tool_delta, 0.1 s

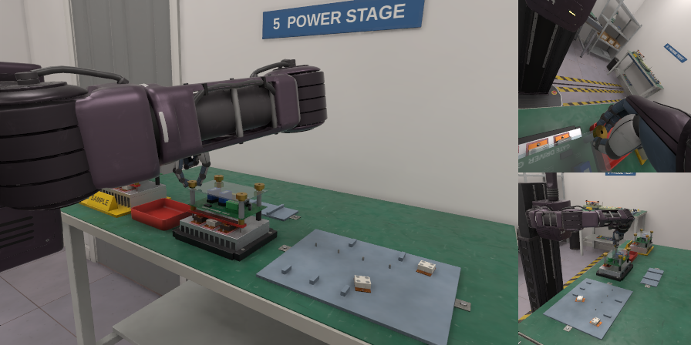R -142 199 710, 0 100 0, -100 0 -10, 14, tips 12 26 104, 20 53 105, 5 52 105, -8 34 48, -18 34 44. Base. Camera 324, 1 24 97, 100 -2 0

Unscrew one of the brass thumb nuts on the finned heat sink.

R501500500500500489487t500517494i499490497m500492496r500500500l500500500 B500500500
